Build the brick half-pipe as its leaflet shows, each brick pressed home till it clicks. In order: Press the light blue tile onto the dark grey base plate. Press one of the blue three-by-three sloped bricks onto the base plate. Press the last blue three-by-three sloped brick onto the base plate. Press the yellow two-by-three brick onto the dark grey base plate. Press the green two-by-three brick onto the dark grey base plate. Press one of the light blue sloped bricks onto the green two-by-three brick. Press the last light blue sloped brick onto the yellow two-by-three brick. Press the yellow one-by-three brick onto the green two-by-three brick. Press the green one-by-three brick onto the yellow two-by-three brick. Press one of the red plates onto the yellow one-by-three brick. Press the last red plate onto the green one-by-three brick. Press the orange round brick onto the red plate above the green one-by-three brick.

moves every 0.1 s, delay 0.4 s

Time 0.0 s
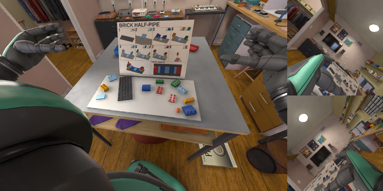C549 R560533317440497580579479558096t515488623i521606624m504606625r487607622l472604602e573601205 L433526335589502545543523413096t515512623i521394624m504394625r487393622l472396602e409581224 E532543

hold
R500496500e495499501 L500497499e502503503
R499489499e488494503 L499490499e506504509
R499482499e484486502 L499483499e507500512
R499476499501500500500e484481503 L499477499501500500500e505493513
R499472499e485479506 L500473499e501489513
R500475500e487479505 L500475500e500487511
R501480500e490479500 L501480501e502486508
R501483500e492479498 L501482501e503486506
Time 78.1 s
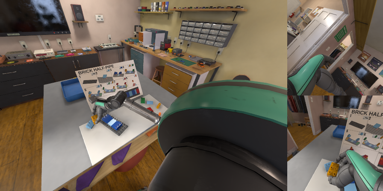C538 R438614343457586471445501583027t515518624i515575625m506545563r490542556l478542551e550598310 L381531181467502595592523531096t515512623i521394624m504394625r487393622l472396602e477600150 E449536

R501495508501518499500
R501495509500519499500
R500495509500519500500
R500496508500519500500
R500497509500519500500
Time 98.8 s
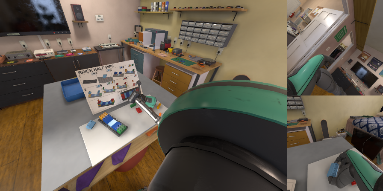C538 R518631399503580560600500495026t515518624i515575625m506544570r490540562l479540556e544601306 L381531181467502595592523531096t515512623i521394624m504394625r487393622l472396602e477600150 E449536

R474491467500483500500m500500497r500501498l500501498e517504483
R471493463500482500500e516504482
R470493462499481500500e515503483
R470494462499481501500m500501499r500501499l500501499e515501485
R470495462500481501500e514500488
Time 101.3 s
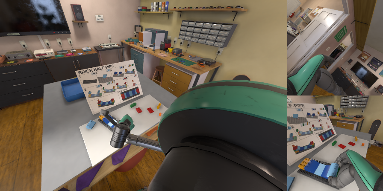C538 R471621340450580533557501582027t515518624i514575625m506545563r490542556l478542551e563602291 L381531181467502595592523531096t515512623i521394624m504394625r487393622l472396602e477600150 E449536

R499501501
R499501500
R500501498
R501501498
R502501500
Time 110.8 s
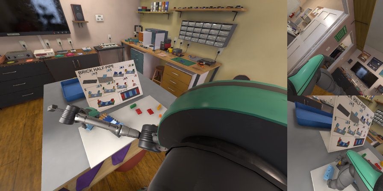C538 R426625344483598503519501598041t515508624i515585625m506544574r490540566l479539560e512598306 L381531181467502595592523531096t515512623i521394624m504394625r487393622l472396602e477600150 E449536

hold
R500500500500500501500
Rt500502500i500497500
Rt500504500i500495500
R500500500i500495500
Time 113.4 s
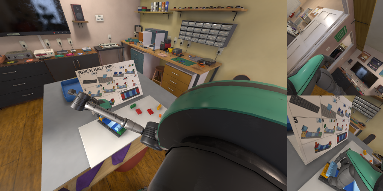C538 R444618357484598508554502584027t515518624i516574625m506544563r491541557l479541551e515597308 L381531181467502595592523531096t515512623i521394624m504394625r487393622l472396602e477600150 E449536

hold
R499501498
R499502496500501500500
R499504497
R500505499
R500504499
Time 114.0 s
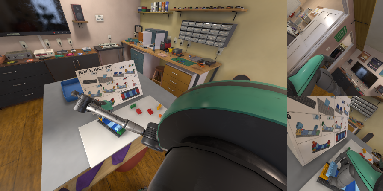C538 R445621358485598509555501583027t515518624i516574625m506545563r490543556l478542551e516598308 L381531181467502595592523531096t515512623i521394624m504394625r487393622l472396602e477600150 E449536

R500503500
R501502500
R502501499
R501501500
R500501502
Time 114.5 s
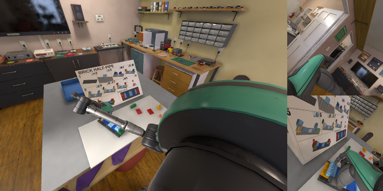C538 R445623356485598509556501583027t515518624i516574625m506545563r490543556l478542551e516599307 L381531181467502595592523531096t515512623i521394624m504394625r487393622l472396602e477600150 E449536

R498501502
R498501501
R498501499
R499501498
R500502499
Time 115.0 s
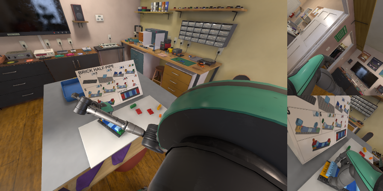C538 R445624356485598509556501583027t515518624i516574625m506545563r490543556l478542551e517599307 L381531181467502595592523531096t515512623i521394624m504394625r487393622l472396602e477600150 E449536

R501503500
hold
Rt503520496
hold
hold
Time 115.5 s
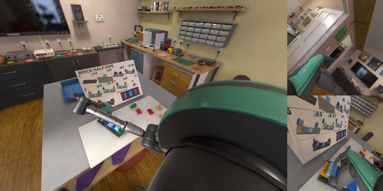C538 R444624356485598509556501583027t515518624i516575625m506545563r490543556l478542551e516599307 L381531181467502595592523531096t515512623i521394624m504394625r487393622l472396602e477600150 E449536

R500504500499500500500t503530492i503471492
R501505500498500500500t503535490i504467489
R501507500498500500500t503536489i504465488
R501511499
R501515498
R502517497e505502499
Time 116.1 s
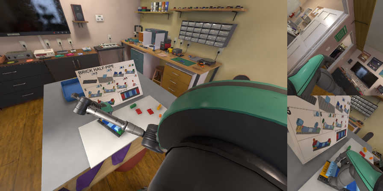C538 R444624357484598509556501583027t516518624i516574625m506545563r490543556l478542551e516599307 L381531181467502595592523531096t515512623i521394624m504394625r487393622l472396602e477600150 E449536

R502519497500500498500
R501517498501500497500
R500515499502501496500
R500514499503501496500
R500513499
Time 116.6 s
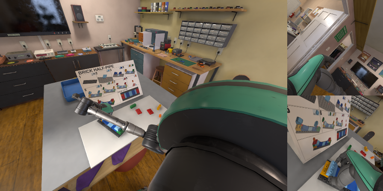C537 R444626357483598509556502583026t516519624i514574625m506545563r490543556l478542551e517599307 L381531181467502595592523531096t515512623i521394624m504394625r487393622l472396602e476600151 E449536

hold
hold
hold
R500505500497500501500t501527493i504473493
R500501501494500502500t500509499i501490499
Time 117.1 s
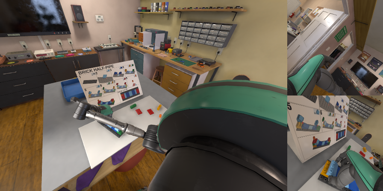C537 R445627356487598514556496583026t516519624i515574625m506545563r490543556l478542551e517599307 L381531181467502595592523531096t515512623i521394624m504394625r487393622l472396602e477600151 E449536

R500500501495500502500t500499500i499500500
Rt500499500i499501500
R500500500t500499500i500502500
R500497500t500499500i500502500
R500487500t500494500i500505500m500499502r500499501l500499501
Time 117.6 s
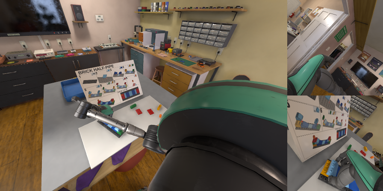C538 R445627356485598510556500583027t516518624i515575625m506545563r490543556l478542551e517599306 L381531181467502595592523531096t515512623i521394624m504394625r487393622l472396602e477600150 E449536

R499478501t500493500i501508500m500499505r500500503
R496479503i501506500m500498507r500498506l501498505
R493486505t499498500m500499507r500499504l501499504
R494493504i500499500m500500506r500498506l501499506
Ri500499500r500499505
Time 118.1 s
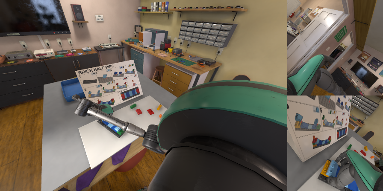C538 R445625356484598508556502583032t516515624i514579625m506545563r490543556l478542551e517599306 L381531181467502595592523531096t515512623i521394624m504394625r487393622l472396602e477600150 E449536

Rr500499503l500499504
Rt500503500i500497500m500500501r500500502
Rt500508500i500492500
Rt500511500i500488500
Rt500511500i500488500
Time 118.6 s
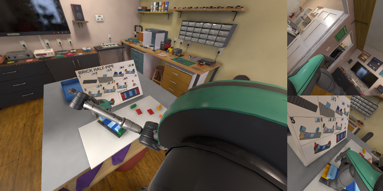C538 R443618357484598508556503583039t515509624i515584625m506543573r490540564l479539558e514597308 L381531181467502595592523531096t515512623i521394624m504394625r487393622l472396602e477600150 E449536

Rt500510500i500488500
Rt500509500i500495500
Rt500505500i500495500
Rt500504500i500497500
Rt500502499i500497499
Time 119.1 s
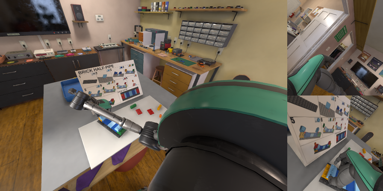C538 R443619357484598508556502583023t515519625i515572625m506543574r490540566l478539560e514597308 L381531181467502595592523531096t515512623i521394624m504394625r487393622l472396602e477600150 E449536

Rt500510497i501490497m500500499r500500498l500501498
Rt500502500i500498500m500500501r500499500l501500500
R500503500t501507499i501494499m500500499r500500499l501500499
R500506500t501510497i502490497m500500497r500500497l501500497
R501508499t500498501i500503501m500500501r500500501l500500501
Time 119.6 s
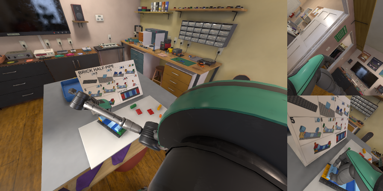C538 R443619357484598508556502583011t515528624i515564625m507543574r490540566l478539560e514597308 L381531181467502595592523531096t515512623i521394624m504394625r487393622l472396602e477600150 E449536

R501510499t499494502m500500502
R501511499r500500502l500500502
R501514498t499491502i498510502
R501514498t499489503i498512503
R501514499499500498500t498486503i497514503
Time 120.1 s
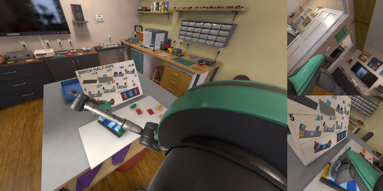C538 R443621357484598508556502583000t516539622i517554623m507543572r490540564l479539557e514597308 L381531181467502595592523531096t515512623i521394624m504394625r487393622l472396602e477600150 E449536

Rt497483504i497516504
Rt496481504i496517504
Rt496479504i496519504
Rt496477504i496521504
R501512499t496475504i496523504
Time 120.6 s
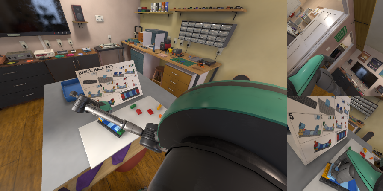C537 R443622357483598510556502583000t517540622i517555623m507543575r490540566l479539560e514598308 L381531181467502595592523531096t515512623i521394624m504394625r487393622l472396602e476600151 E449536

R500509500t496473504i496525504
R499504501498500499500t495471504i495526504
R499501502t495469504i495528504
R499500501t496468503i495530503
R500500500t498476501i496528501
R501499501499500500500t502507499
R503493502t503511499i500511498
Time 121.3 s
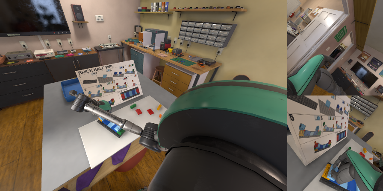C538 R442620357484598509557502582000t515536622i516558624m507544575r490540566l479539560e514598308 L381531181467502595592523531096t515512623i521394624m504394625r487393622l472396602e477600151 E449536

R508488503500499501500t503506499i502499499e508498506
R519489505502499502500t501493499i503496499e520502507
R530494508502500503500t500490500
R540499511503500505500t500493500i501497500
R546501514504499506500
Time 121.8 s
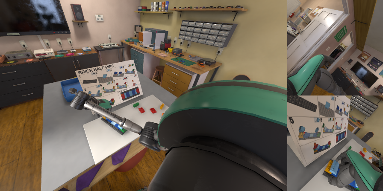C538 R443618357484598508556503583035t514518625i512591625m507544575r490540566l479539560e514597308 L381531181467502595592523531096t515512623i521394624m504394625r487393622l472396602e477600150 E449536

R549502514504499505500
R550502514504499505500
R550503514504499505500
R549504514504499505500e554494485
R549505514504499505500e551491482
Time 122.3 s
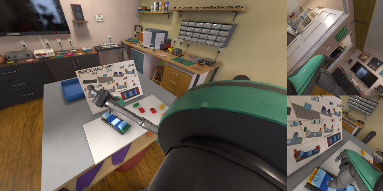C538 R463616364475596513555502584041t515509624i515585625m507544575r490540566l479539560e532600309 L381531181467502595592523531096t515512623i521394624m504394625r487393622l472396602e477600150 E449536

R550504514504500506500e547490476
R550504514504500506500
R549505514504500505500
R549506514504500505500
R550506514504499506500
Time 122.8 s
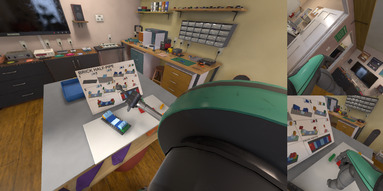C538 R489617372465592520553502585041t515508624i515585625m507544575r490540566l479539560e561599302 L381531181468502595592523531096t515512623i521394624m504394625r487393622l472396602e477600150 E449536

R549506514504499506500e524486471
R547505514505500505500e520486476
R542505512504500505500
R535506510503500504500
R525506507502500502500
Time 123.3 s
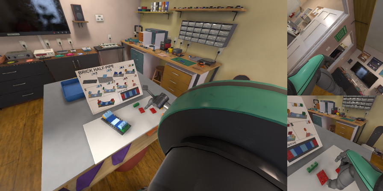C538 R514619379456586525551501586041t515508624i515585625m507544575r490540566l479539560e581593285 L381531181467502595592523531096t515512623i521394624m504394625r487393622l472396602e477600150 E449536

R516506504501500501500
R507504502501501501500
R502502501
hold
hold
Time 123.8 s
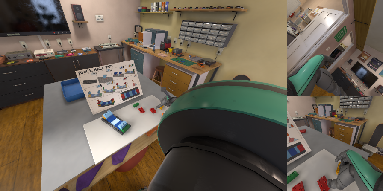C538 R535622386449581530550500586041t515508624i515585625m507544575r490540566l479539560e589587276 L381531181467502595592523531096t515512623i521394624m504394625r487393622l472396602e477600150 E449536

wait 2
R503500502
R508501504
R510503505
R510505505500501500500
R508507504
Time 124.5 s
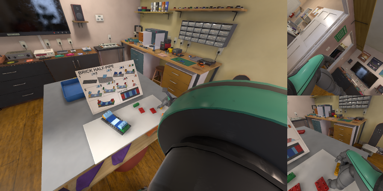C538 R536623387449580531551500586041t515508624i515585625m507544575r490540566l479539560e589587275 L381531181467502595592523531096t515512623i521394624m504394625r487393622l472396602e477600150 E449536

R505509502
R502510501e499501500
R500510500t500503500i500497500e499501500
R500508500t500504500i500496500m500500499e499502500
R500506500t501510500i501490500m500500497r500500498l500500498e498502499
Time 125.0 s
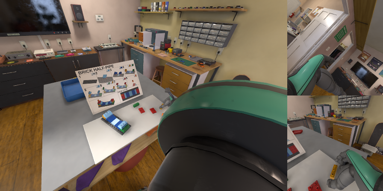C538 R540625389449580531552500586041t515508624i515585625m507544575r490540566l479539560e589586276 L381531181467502595592523531096t515512623i521394624m504394625r487393622l472396602e477600150 E449536

R500504500t500501500i500498500m499500500r500500501l501500500e499501499
R500502500i500502500m500500501r500500501l500500501
Ri500504500l500500501
hold
Rt500505500i500495500
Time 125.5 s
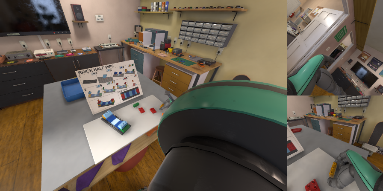C538 R541630389449580531552500586031t515515624i515578625m507544573r490540565l479539559e589587276 L381531181467502595592523531096t515512623i521394624m504394625r487393622l472396602e477600150 E449536

hold
Rt500505500i500495500
Rt500504500i500495500
Rt500499500i500499500
Rt501506499i501494499m500500499r500500499l500500499
Rt501514498i501487498m500500497r500500497l500500497
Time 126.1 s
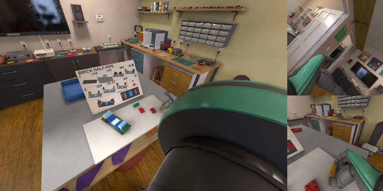C538 R541631389449580531552500586031t515515624i515578625m507544574r490540566l479539560e588587276 L381531181467502595592523531096t515512623i521394624m504394625r487393622l472396602e477600150 E449536

Rt501520496i502482496l501500497
Ri502483497m500500497r500500497
R500500500t501520496i502481496m500500497r500500497l501501497
R498497499m500500497r500500497
R496490497t502519496m500500497r500500497
R489486491m500500497r500500497l500500498
R479486482500501501500
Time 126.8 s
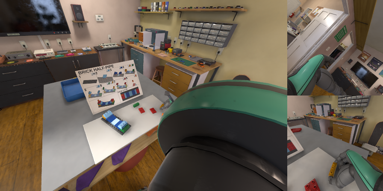C538 R541631389449580531552500586026t515518624i515575625m507544571r490540563l479539557e588587276 L381531181467502595592523531096t515512623i521394624m504394625r487393622l472396602e477600150 E449536

R469489474m500500497r500501497l500500498e490510484
R463491469500501500500e488511483
R460493466e485512483
R459494466t501519496m500501498r499501499l500501499e483513483
R459494466500501500500e483511486
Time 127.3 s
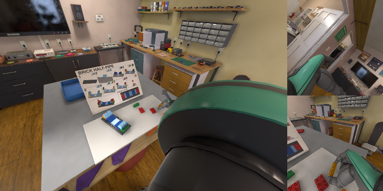C538 R534625383449580532553500585026t515518624i515575625m507544566r491540559l479540553e587588273 L381531181467502595592523531096t515512623i521394624m504394625r487393622l472396602e477600150 E449536

R460494466e492505494
R459495466r500502499l500501499e494504499
R459497465499500501500e493506503
R460496465499501501500e490508505
R461496466e485510505
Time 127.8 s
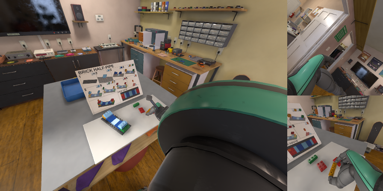C538 R513621365450580533555500584027t515518624i515575625m507545563r490541556l478541551e579595263 L381531181467502595592523531096t515512623i521394624m504394625r487393622l472396602e477600150 E449536

R463497469e483510506
R468500473500500500500e486509510
R476503479e488507507
R484506487e491505502
R492505493499500500500e495502499
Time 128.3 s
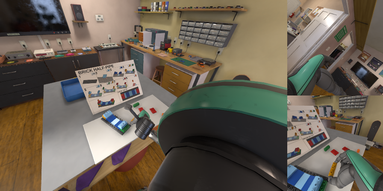C538 R491619346450580534556500583027t515518624i515575625m507545563r490543556l478542550e573599264 L381531181467502595592523531096t515512623i521394624m504394625r487393622l472396602e477600150 E449536

R497503497
hold
hold
hold
R500501503
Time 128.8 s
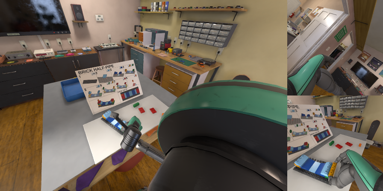C538 R482621337450580534557501582027t515518624i515575625m507545563r490543556l478542550e568602266 L381531181467502595592523531096t515512623i521394624m504394625r487393622l472396602e477600150 E449536

R499503506
R499504505
R499504503
R499504501t500518496
R499503500
R499502499
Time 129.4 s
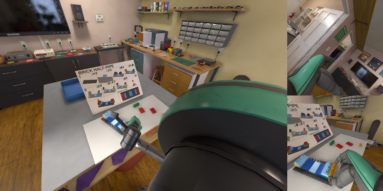C538 R481622339450580534557501582027t515518624i515575625m507545563r490543556l478542550e567602267 L381531181467502595592523531096t515512623i521394624m504394625r487393622l472396602e477600150 E449536

R499502499
R500502501
R501502502
R501502502
R500503500
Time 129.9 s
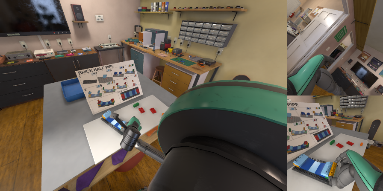C538 R481624339450580534557501582027t514518624i515575625m507545563r490543556l478542550e566602267 L381531181467502595592523531096t515512623i521394624m504394625r487393622l472396602e477600150 E449536

hold
hold
R499503500t501523496i503478495
R499504500t502530492i504471491
R500506500t502531492i504470491
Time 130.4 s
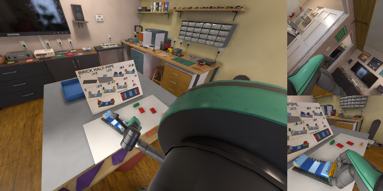C538 R481624339450580534557501582027t515518624i515575625m507545563r490543556l478542550e567602267 L381531181467502595592523531096t515512623i521394624m504394625r487393622l472396602e477600151 E449536

R500508500t502532491i503469490
R500510500
R500511499
R500513499500500499500
R500513499500500498500
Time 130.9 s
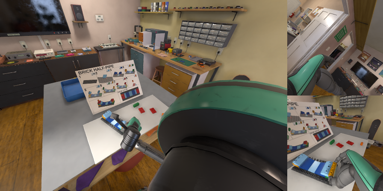C538 R481625339450580534557501582026t515518624i516574625m507545563r490543556l478542550e567602267 L381531181467502595592523531096t515512623i521394624m504394625r487393622l472396602e477600151 E449536

R499511499500500498500
R499511499500500498500
hold
R499510499499501498500
hold
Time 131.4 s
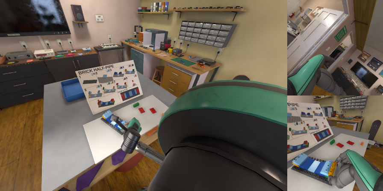C537 R481626340450579536556498583026t517519624i514575625m507545563r490543556l478542550e567602267 L381531181467502595592523531096t515512623i521394624m504394625r487393622l472396602e477600151 E449536

hold
R500505500497500500500t500524494i503476494
R500502501496500501500t500508499i501492499
R500501502t500499500i500501500
R500500501498501500500i500501500
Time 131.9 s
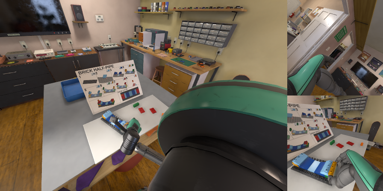C537 R481626339451579537556497582026t517519624i514575625m507545563r490543556l478542550e567602266 L381531181467502595592523531096t515512623i521394624m504394625r487393622l472396602e477600151 E449536

Rt500499500i500502500
R500499501t500499500i500502500
R500495501t500494500i500506500m500500502r500499501l500499501e501500505
R500490500t499492500i500507500m500499505r500499502l501497503
R500485500t499494500i501505500m500500506r500498506l500499504
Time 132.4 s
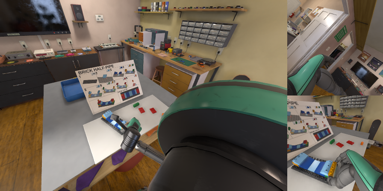C538 R481626339450580534557500582029t517516624i514577625m507545563r490543556l478542550e567602266 L381531181467502595592523531096t515512623i521394624m504394625r487393622l472396602e477600150 E449536

R500482501t499499500i501501500m500500506r500499504l500499503
R500481503t499499500i501502500m500500506l500499506
R502484507499501500500r500498503l501499504
R504490519499503499500m500499503r500498504l501500504
R506496532499504498500e488506518
